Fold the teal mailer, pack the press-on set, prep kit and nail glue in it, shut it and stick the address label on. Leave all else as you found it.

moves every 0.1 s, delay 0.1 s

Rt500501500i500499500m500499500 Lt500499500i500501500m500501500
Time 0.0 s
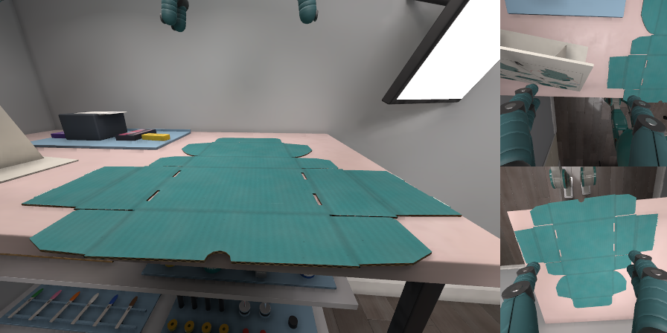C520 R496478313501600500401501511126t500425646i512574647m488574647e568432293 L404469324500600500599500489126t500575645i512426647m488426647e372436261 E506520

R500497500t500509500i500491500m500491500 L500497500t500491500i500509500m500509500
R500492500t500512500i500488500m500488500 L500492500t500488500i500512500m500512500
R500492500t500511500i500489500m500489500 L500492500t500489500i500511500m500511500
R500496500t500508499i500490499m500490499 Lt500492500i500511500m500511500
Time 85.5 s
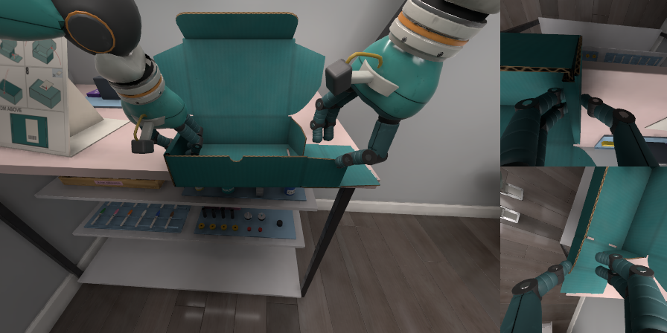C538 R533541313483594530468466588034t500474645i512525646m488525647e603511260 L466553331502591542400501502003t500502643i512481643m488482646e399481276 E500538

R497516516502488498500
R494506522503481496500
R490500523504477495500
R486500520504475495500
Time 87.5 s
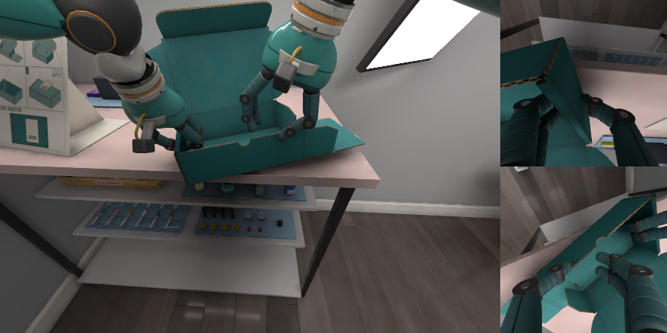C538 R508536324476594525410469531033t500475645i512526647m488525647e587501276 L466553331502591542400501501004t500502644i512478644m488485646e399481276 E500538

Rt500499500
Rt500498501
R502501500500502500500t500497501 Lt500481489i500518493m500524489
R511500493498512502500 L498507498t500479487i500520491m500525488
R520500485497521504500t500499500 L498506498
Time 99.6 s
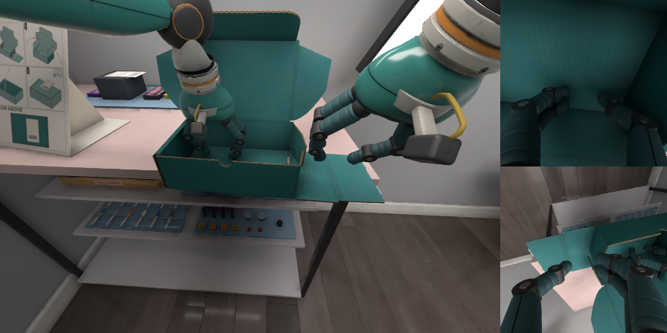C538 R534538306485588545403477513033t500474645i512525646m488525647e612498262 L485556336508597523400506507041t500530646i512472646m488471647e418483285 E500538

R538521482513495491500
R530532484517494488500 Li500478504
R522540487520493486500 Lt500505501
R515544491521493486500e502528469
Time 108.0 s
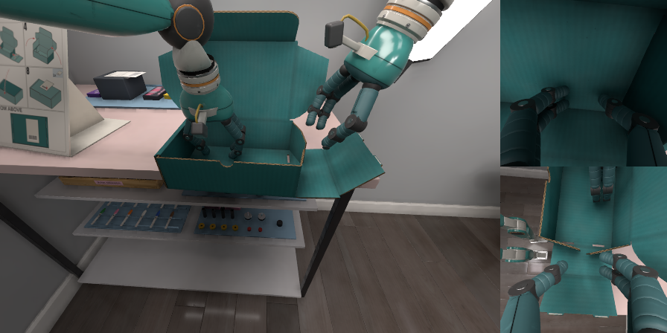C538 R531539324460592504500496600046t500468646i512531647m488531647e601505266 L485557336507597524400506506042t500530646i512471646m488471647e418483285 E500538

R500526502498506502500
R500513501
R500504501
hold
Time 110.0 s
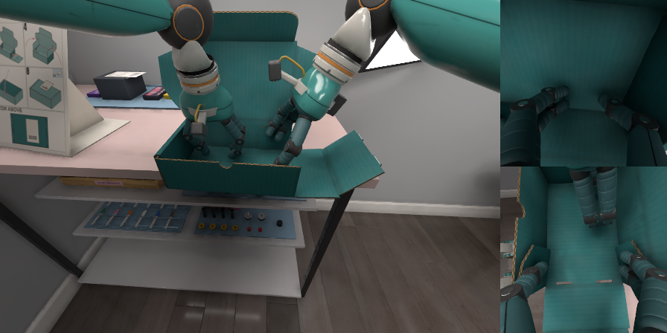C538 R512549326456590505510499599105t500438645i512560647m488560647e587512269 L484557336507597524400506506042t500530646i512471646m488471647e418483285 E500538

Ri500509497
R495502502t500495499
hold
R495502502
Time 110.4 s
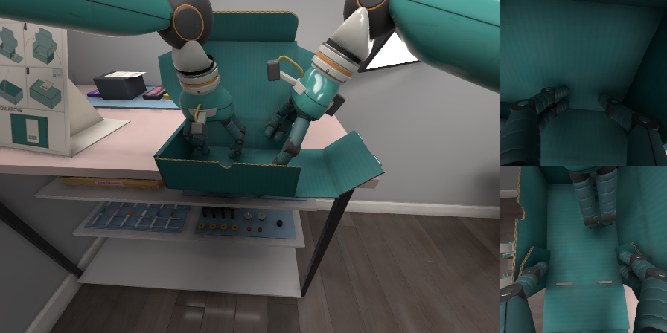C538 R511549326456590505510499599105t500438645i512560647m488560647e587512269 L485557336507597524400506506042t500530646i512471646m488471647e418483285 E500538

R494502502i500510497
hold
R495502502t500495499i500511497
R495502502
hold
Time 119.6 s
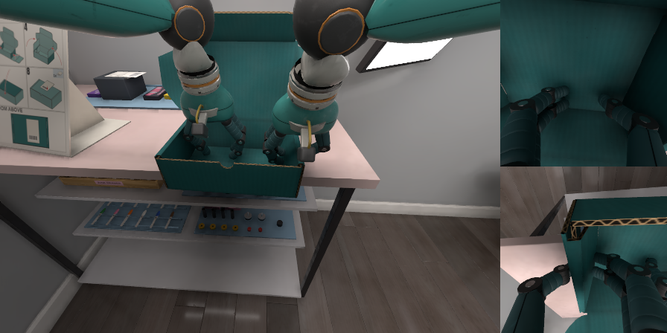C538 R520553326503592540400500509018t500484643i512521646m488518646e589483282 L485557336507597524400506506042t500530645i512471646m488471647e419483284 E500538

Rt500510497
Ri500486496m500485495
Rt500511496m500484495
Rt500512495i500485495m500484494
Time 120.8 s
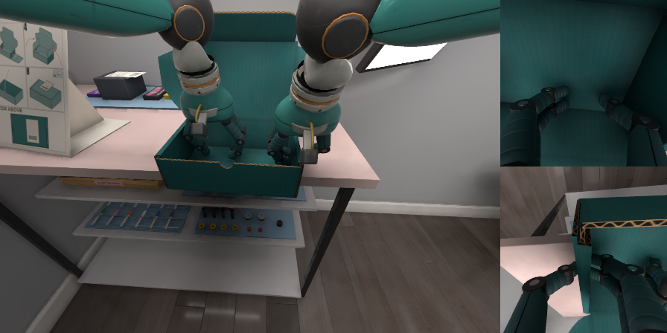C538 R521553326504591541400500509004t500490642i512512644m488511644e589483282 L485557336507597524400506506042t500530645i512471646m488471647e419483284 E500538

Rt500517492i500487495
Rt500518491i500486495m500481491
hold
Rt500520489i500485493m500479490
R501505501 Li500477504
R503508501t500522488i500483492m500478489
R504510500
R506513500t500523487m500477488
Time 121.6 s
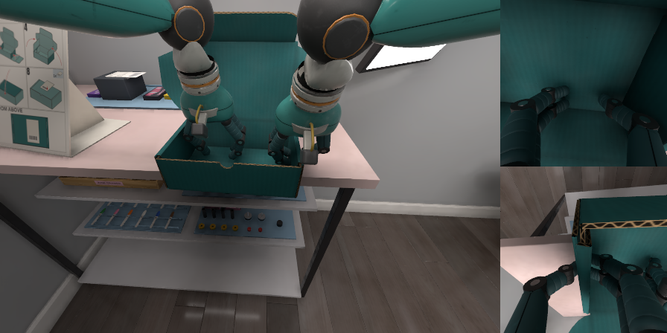C538 R521553326504591541400500509003t500491642i512511644m488510645e589484282 L485557336507597524400506506042t500530645i512471646m488471647e419484284 E500538

R506515500
R505518500t500524486i500481491m500478490 Li500476503
R505519500
R505519500
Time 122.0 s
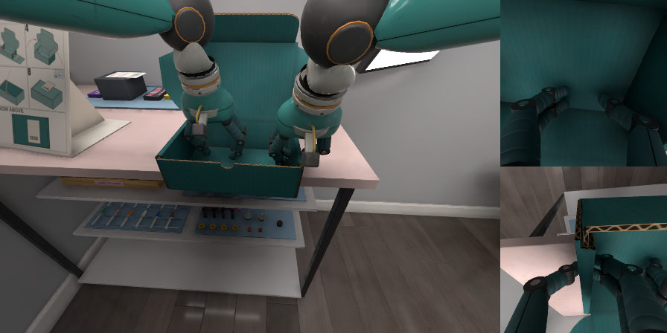C538 R521554327503591542400499509003t500491642i512511644m488511644e590484282 L485557336507597524400506506042t500530645i512471646m488471647e419484285 E500538

R505520500
hold
hold
hold
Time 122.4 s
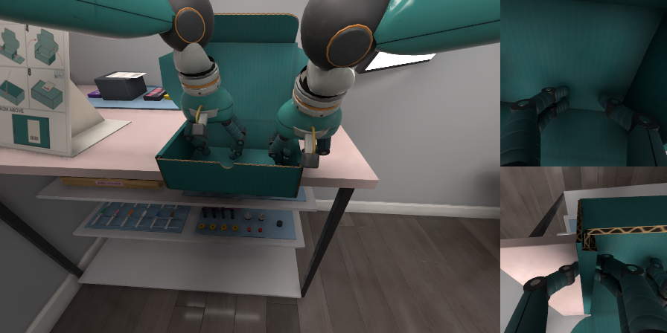C538 R521554327503590543400499509002t500492641i512512644m488511645e590485282 L485557337507597524400506506042t500530645i512471646m488471647e419484285 E500538

Li500475503
Lt500502501
hold
hold
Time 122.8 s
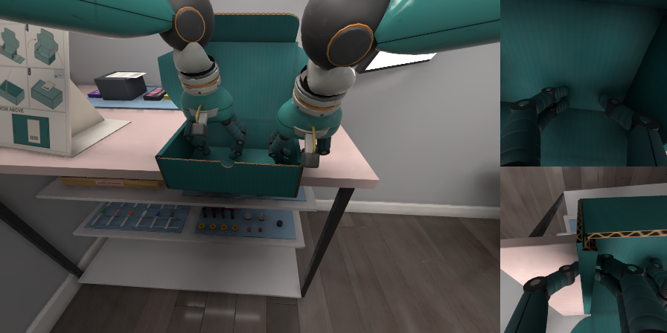C538 R521554327503590543400499509002t500492641i512512644m488511645e590484282 L485557337507597524400506506042t500530646i512471646m488471647e419484285 E500538

hold
R505516500t500521489i500482493m500479491 L500511498t500503500
R505512500t500519490i500483494m500480492 L502504498
R505509500t500518491i500484494m500481492 L503493497
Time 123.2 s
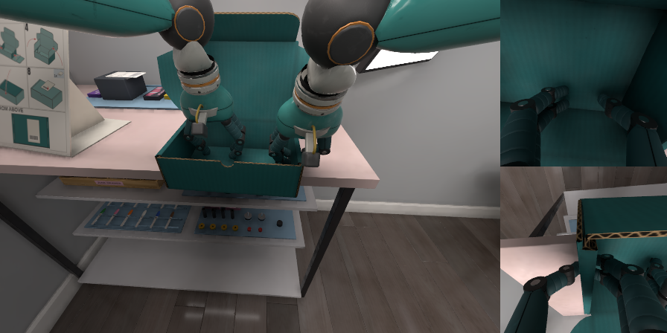C538 R521554326503591542400499509003t500492641i512512644m488511645e590484282 L485557336507597523400506506042t500530646i512470647m488471647e419483285 E500538

R505506500 L503480496e498485502
R504505500t500517491i500485494 L502464496t500500499i500502500e496476502
R504504500m500482493 L501458494500499500500t500498500i500518498e494474501
R503504500t500517491 L499460491499496500500t500498500i500521497
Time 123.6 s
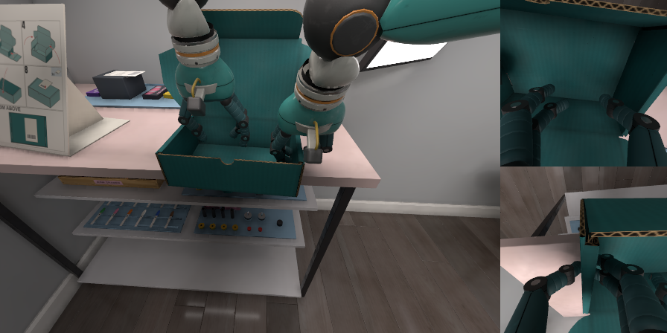C538 R522553326503591541400500509003t500491642i512512645m488511645e591483281 L485545334506597524400505506053t500532645i512452650m488471647e417477285 E500538

R502504501 L495466489498491499500i500515497
R505504504 L488473487497483498500
R509504509t500515492i500487494m500485493 L482481484496474497500
R514504515499499500500t500511495i500491496m500489495 L477488481495466497500
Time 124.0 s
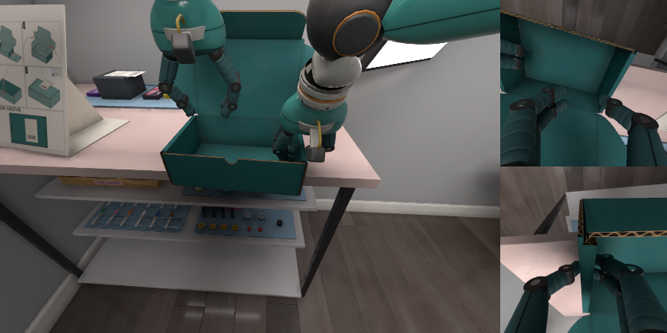C538 R523553327504591541400500509003t500491642i512512645m488511646e591483281 L482530329503597523401506487043t500530646i512470647m488471647e413469284 E500538

R517504520 L474492480495461496500
R520504522500499500500i500491497 L473494479495459496500e479496490
R520504522500499500500 L474494480495461496500e480495490
R520504521 L481496486495472497500
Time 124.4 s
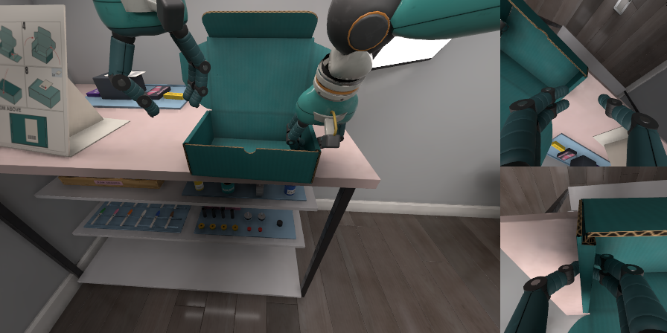C538 R531553336503591541400500508004t500491643i512512645m488511646e595482280 L470524320498599516424509435042t500530646i512470647m488471647e404466281 E500538

R520504522500499500500 L489500492497484498500
R520504522 L496502497
R519504520500499500500t500513494i500489496m500487495 L499503499499498500500
R513504513t500516492i500487495m500485494
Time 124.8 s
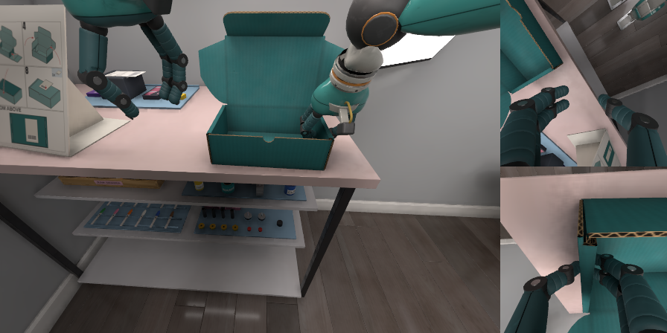C538 R539553345502591541400500506004t500491643i512513645m488511646e597480279 L466523317497599513440508420042t500530646i512470647m488471647e400465278 E500538

Rt500518490i500485493m500483492
hold
Rm500482492
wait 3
L501503501
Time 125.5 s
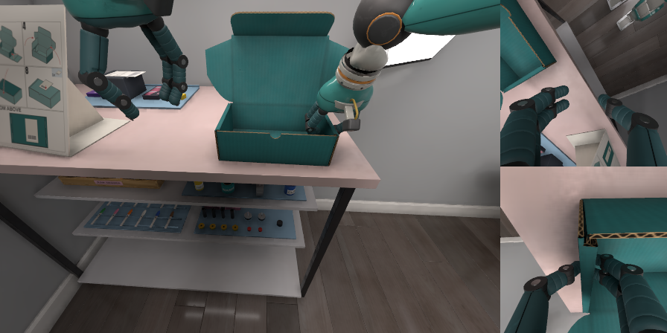C538 R542553348502591541400499506003t500491642i512512645m488511645e598480278 L466523317497599512440508420042t500530646i512470647m488471647e400465278 E500538

hold
L500502500
hold
hold
R499503499t500510496i500492498m500491497 L489501489498483498500t500508500i500492500m500492500
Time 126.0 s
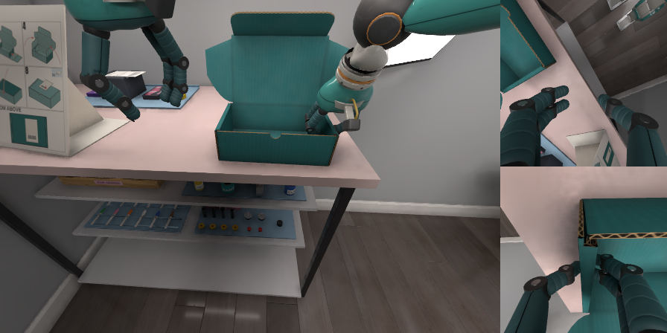C538 R542553348502591541400499506003t500491642i512512645m488511645e598480278 L466524317497599512440508420042t500530646i512470647m488471647e400466278 E500538

R499501499t500501500i500499500m500499500 L477500478496465496500t500517500i500484500m500483500
R499492498499500499500t500498500i500501500m500501500 L472500473495459496500t500524500i500477500m500476500
R499481499t500497500i500502500m500502500 L474500474495460496500t500527500i500473500m500473500
R499467499t500497499i500503499m500503499 L478499478496466496500t500528499i500474500m500472499e478495481
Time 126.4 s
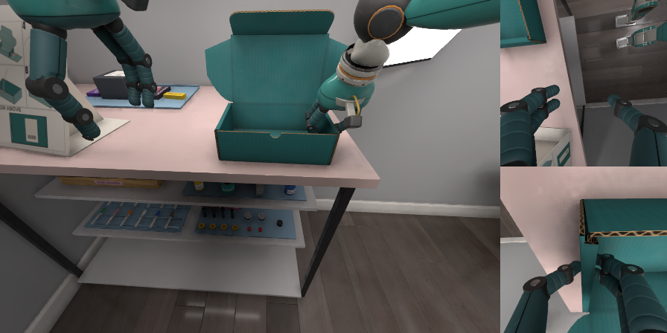C538 R542550347502591541400500506007t500489643i512514646m488513646e598479278 L457523307498600505484504401080t500549646i512453647m488452647e392466273 E500538

R501460496501500500500t500491501i500509500m500510500 L484500483496474497500t500518500i500482500m500478499
R504460490505499500500t500488502i500509501m500511500 L491500491498486499500i500487499
R507467481508498500500i500508501m500509501e523480487 L497502497499495500500t500505500
R512472471512498500500t500493502
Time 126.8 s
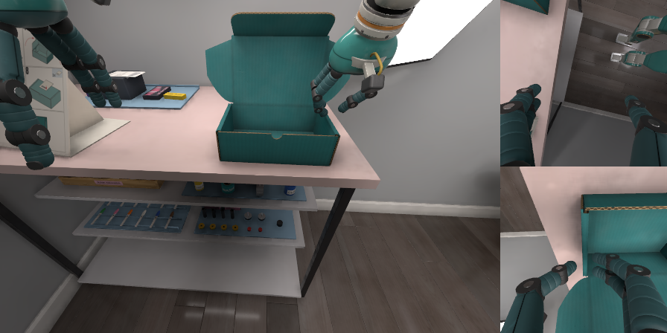C538 R543534344502589545400500505026t500479644i512522646m488522646e602471277 L451523301500600501516501401126t500572646i512428647m488426646e385465267 E500538

R515476463516498500500
R517480457518497499500
R517481459517497499500
R510488474511498500500
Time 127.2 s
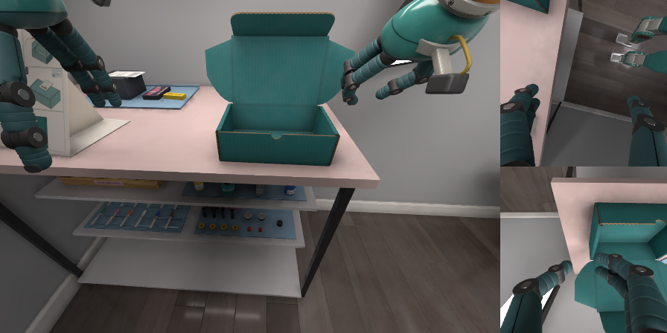C538 R550523329501575566400500501033t500474646i512524646m488525647e617466266 L451523301500600500516500401126t500575646i512426646m488426646e385465267 E500538

hold
R499501500
hold
hold
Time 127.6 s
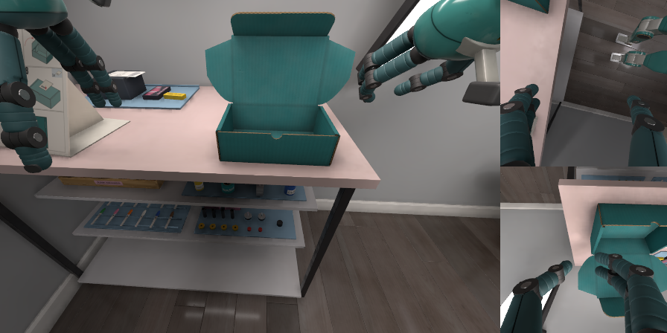C538 R551521325500571571400500500033t500474646i512524646m488525647e622465260 L451523301500600500516500401126t500575646i512426646m488426646e385465267 E500538

hold
R500501499 L501499500
R500500499 L500499500
R500500499
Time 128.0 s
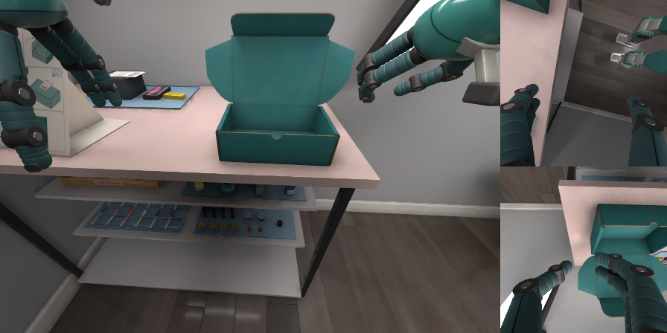C538 R551521325500571571400500500033t500474646i512524646m488525647e622465260 L451523302500600500516500401126t500575646i512426646m488426646e385465267 E500538

L500500499
hold
hold
Le500494500
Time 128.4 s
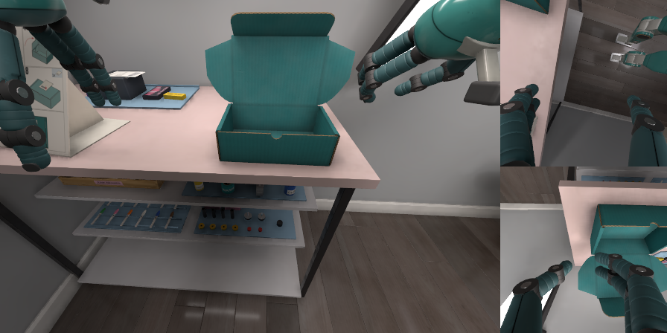C538 R551521325500571571400500500033t500474646i512524646m488525647e622465260 L451523301500600500516500401126t500575646i512426646m488426646e385465267 E500538

Le500484500
Le501477500
L500500500e502476500
Le503476499
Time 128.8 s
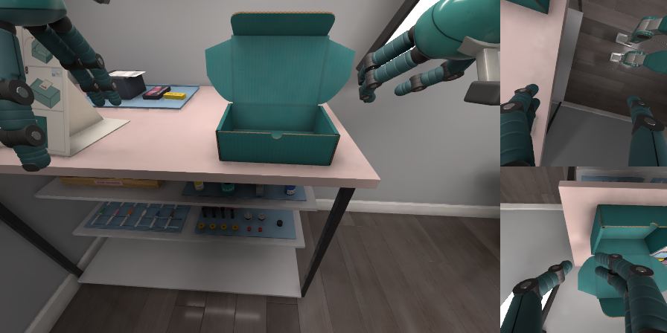C538 R551521325500571571400500500033t500474646i512524646m488525647e622465260 L451523301500600500516500401126t500575646i512426646m488426646e385459267 E500538

L499500500e504476499
Le505476499
Le506478500
L500499501e504483499
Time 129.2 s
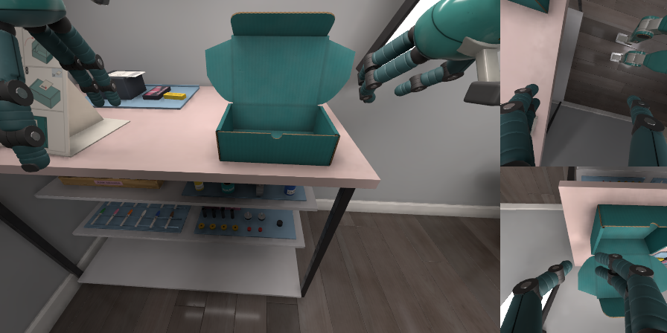C538 R551521325500571571400500500033t500474646i512524646m488525647e622465260 L451523301500600500516500401126t500575646i512426646m488426646e387448267 E500538

Le502492499
hold
hold
hold
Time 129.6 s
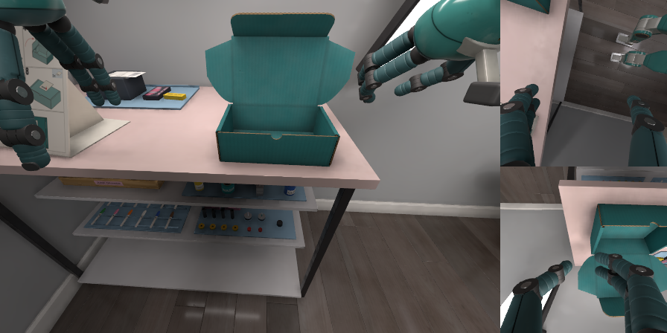C538 R551521325500571571400500500033t500474646i512524646m488525647e622465260 L451523301500600500516500401126t500575646i512426646m488426646e388444266 E500538

B500501499
B500503496
B500506492
B501509488
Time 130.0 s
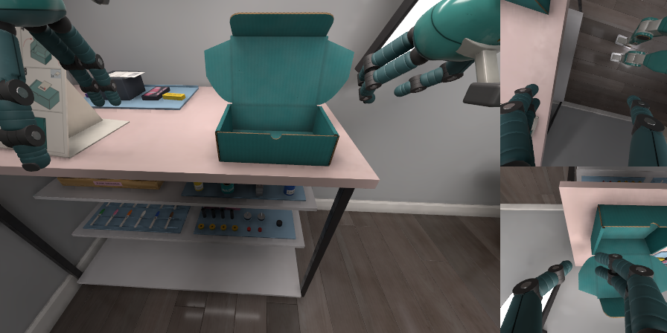C538 R551521325500571571400500500033t500474646i512524646m488525647e622465261 L451523301500600500516500401126t500575646i512426646m488426646e388444266 E500538

B501512485
B501515481
B500517477
B501520473
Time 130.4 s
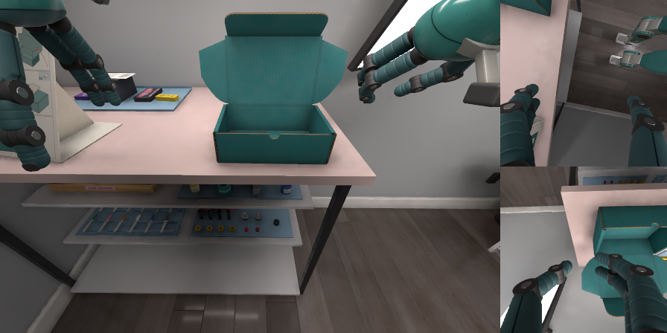C538 R551521325500571571400500500033t500474646i512524646m488525647e622465261 L451523301500600500516500401126t500575646i512426646m488426646e388444265 E500538

B501523469
B501526466
B501528463
B502530460
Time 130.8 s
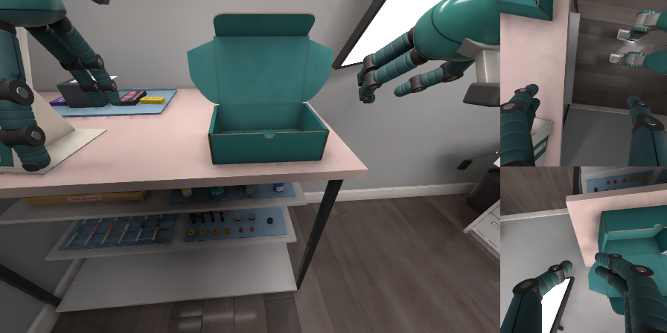C538 R551521325500571571400500500033t500474646i512524646m488525647e622465262 L451523301500600500516500401126t500575646i512426646m488426646e389444265 E500538

B502532458
B502533456
B502535454
B503536451
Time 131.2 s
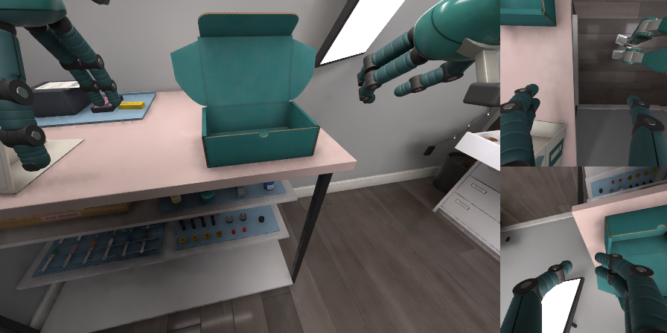C538 R551521325500571571400500500033t500474646i512524646m488525647e623465262 L451523301500600500516500401126t500575646i512426646m488426646e389444264 E500538

B503538450
B503539449
B502539448
B502539447
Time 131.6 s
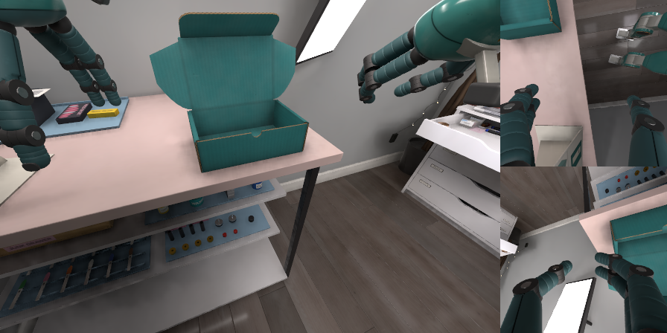C538 R551521325500571571400500500033t500474646i512524646m488525647e623465263 L451523301500600500516500401126t500575646i512426646m488426646e389444264 E500538

B503539447
B503540448
B503540448
B503539448
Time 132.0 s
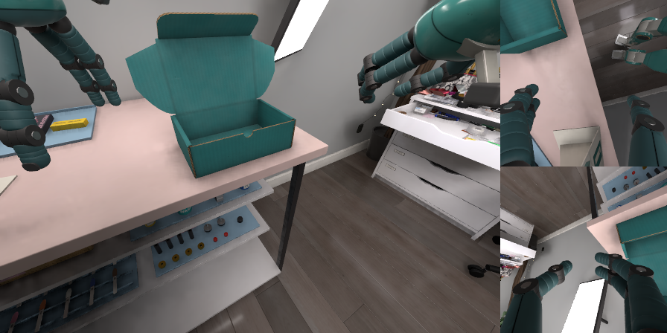C538 R551521325500571571400500500033t500474646i512524646m488525647e623465263 L451523301500600500516500401126t500575646i512426646m488426646e389444264 E500538

B503538449
B502537451
B502535453
B502534455
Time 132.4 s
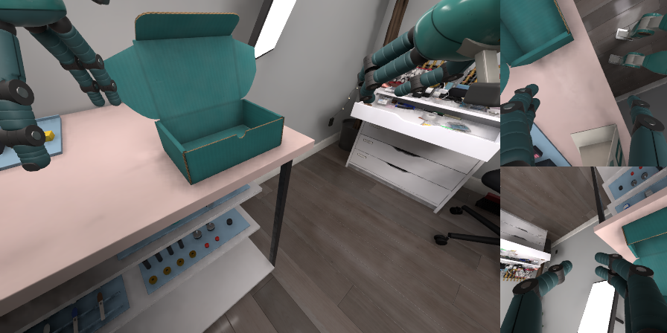C538 R551521325500571571400500500033t500474646i512524646m488525647e623465262 L451523301500600500516500401126t500575646i512426646m488426646e389444264 E500538

B502533457
B502531459
B502528461
B501526464
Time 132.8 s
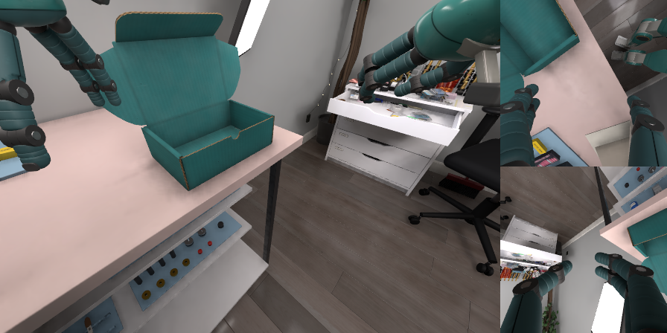C538 R551521325500571571400500500033t500474646i512524646m488525647e623465262 L451523301500600500516500401126t500575646i512426646m488426646e389444265 E500538

B501524468
B501522472
B501519475
B501516478
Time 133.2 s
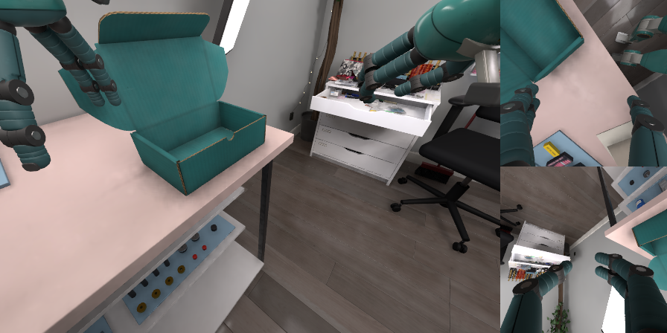C538 R551521325500571571400500500033t500474646i512524646m488525647e622465261 L451523301500600500516500401126t500575646i512426646m488426646e389444265 E500538

B500514482
B500511486
B500507490
B500504494
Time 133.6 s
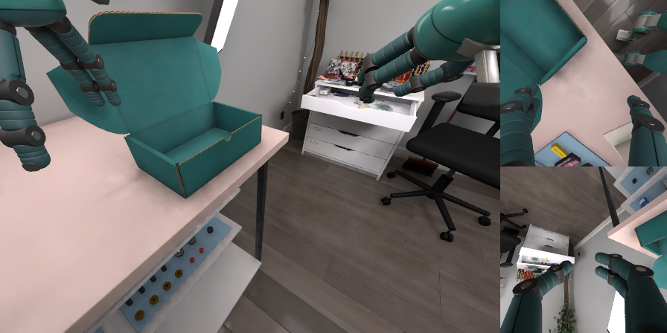C538 R551521325500571571400500500033t500474646i512524646m488525647e622465261 L451523301500600500516500401126t500575646i512426646m488426646e388444266 E500538

hold
hold
hold
hold
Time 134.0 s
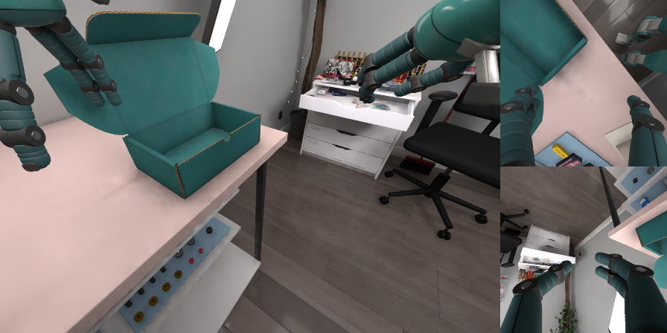C538 R551521325500571571400500500033t500474646i512524646m488525647e622465260 L451523301500600500516500401126t500575646i512426646m488426646e388444266 E500538

E504499
E523495
E554488
E588480
E614474
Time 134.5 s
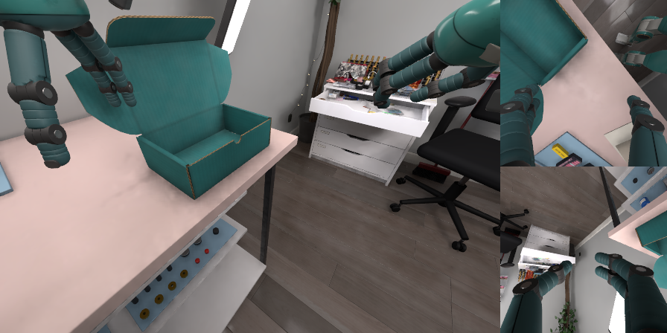C537 R559521320506571570400500508033t500474646i512524646m488525647e624466250 L457524305500600500508500400126t500575646i512426646m488426646e392445275 E505537

E625472
E618474
E594479
E558487
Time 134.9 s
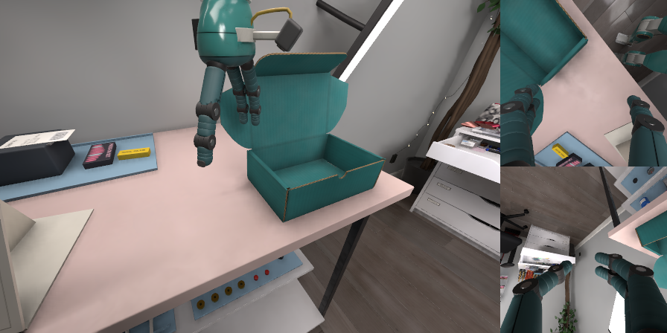C531 R596524280539571559417500555033t500474646i512524646m488525647e619468187 L500526315500600500459500409126t500575646i512426646m488426646e428447321 E533531

hold
hold
hold
hold
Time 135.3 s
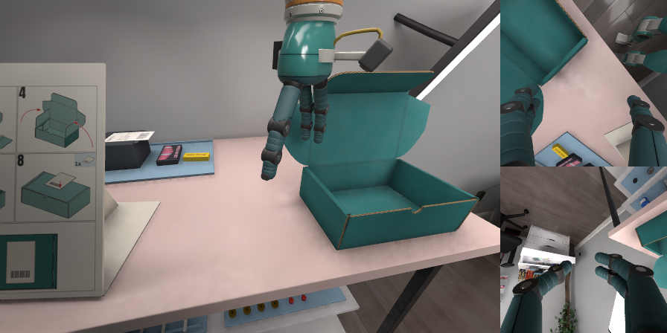C528 R605525259550571550429500571033t500474646i512524646m488525647e609469164 L517527313500600500442500419126t500575646i512426646m488426646e448448333 E545528

hold
hold
L481501518500492500500
L461503536500485500500
L451504543500482500500
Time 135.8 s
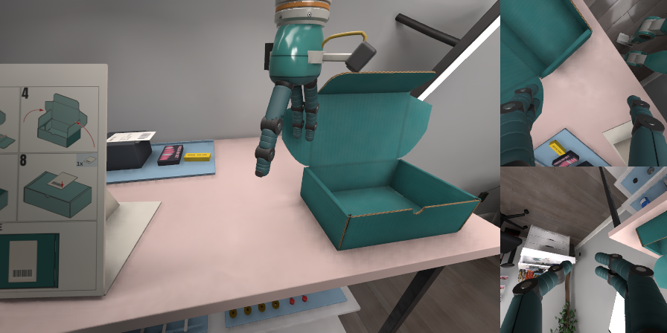C528 R605525259550571550429500571033t500474646i512524646m488525647e609469164 L512527319500600500448500415126t500575646i512426646m488426646e444448333 E545528

L452504542500482500500
L453504542500481500500
L454504542500482500500e461498488
L455504541500484500500e468498488
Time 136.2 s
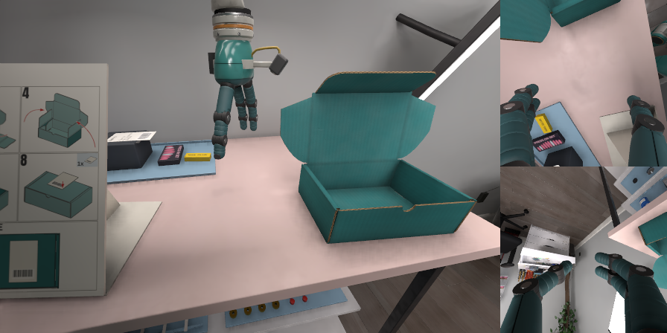C528 R605525259550571550429500571033t500474646i512524646m488525647e609469164 L492529337500600500473500404126t500575646i512426646m488426647e423449330 E545528

L456505540500485500500e471499488
L457507539500486500500e478500490
L459508537500488500500
L460509536501490501500
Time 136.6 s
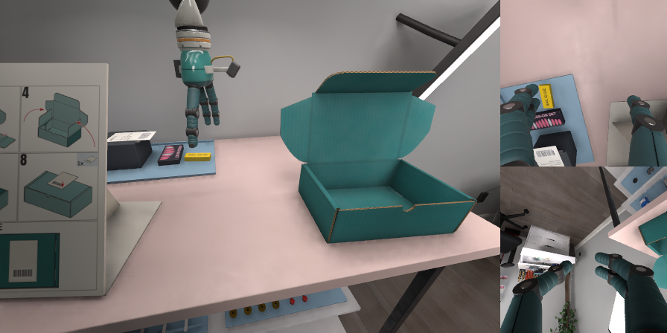C528 R605525259550571550429500571033t500474646i512524646m488525647e609469164 L473532355501600499495500400126t500575646i512426646m488426647e410448325 E545528

L461510535501491501500
L462510534500492500500
L463511533500493500500
L464511533501493500500
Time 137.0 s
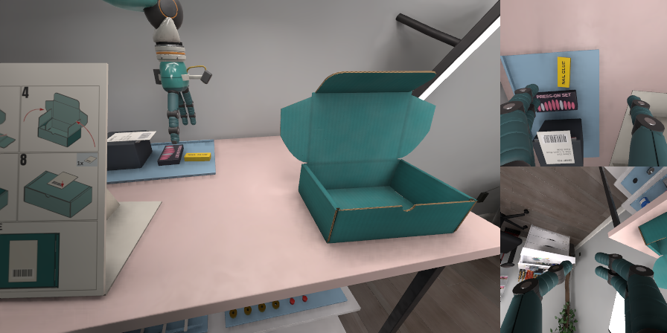C528 R605525259550571550429500571033t500474646i512524646m488525647e609469164 L457536370500600499508499400126t500575646i512426646m488426647e405450323 E545528

L464512532501494501500
L464511532500494501500
L466510530500494500500
L479506519501496500500
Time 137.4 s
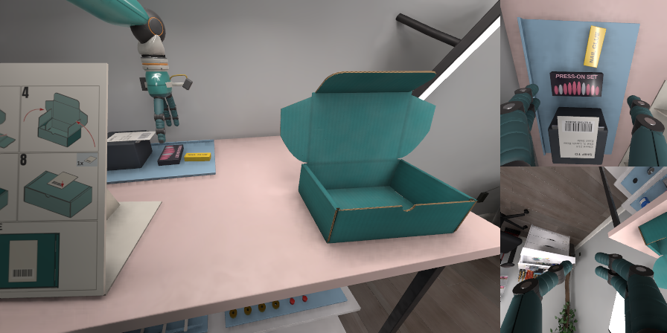C528 R605525259550571550429500571033t500474646i512524646m488525647e609469164 L441541384500600499518499402126t500575646i512426646m488426647e406453324 E545528

L493502507
hold
hold
hold
